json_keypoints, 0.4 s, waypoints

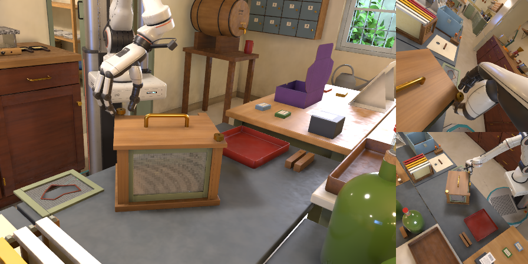R 583 -156 948, -3 1 -100, 11 -99 -1, 42, tips 21 35 176, 30 98 178, 5 99 178, -18 99 173, -39 101 155. Base. Camera 1534 -450 1282, -79 48 -38, 49 87 8
{"arm": {"points": [586.1, -157.9, 1067.6, 579.8, -125.6, 948.1, 586.4, -187.4, 947.2], "thumb": [21.3, 34.9, 176.3], "index": [30.0, 98.1, 178.3], "middle": [5.3, 98.6, 178.4], "ring": [-18.0, 98.7, 172.8], "little": [-39.4, 101.5, 155.3]}, "base": [0.0, 0.0, 0.000]}

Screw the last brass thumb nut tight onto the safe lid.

{"arm": {"points": [581.3, -156.2, 1068.2, 558.3, -133.5, 948.6, 601.5, -177.7, 947.8], "thumb": [21.5, 35.0, 176.4], "index": [30.0, 98.7, 178.3], "little": [-39.4, 101.6, 155.3]}, "base": [0.1, 0.1, 0.000]}
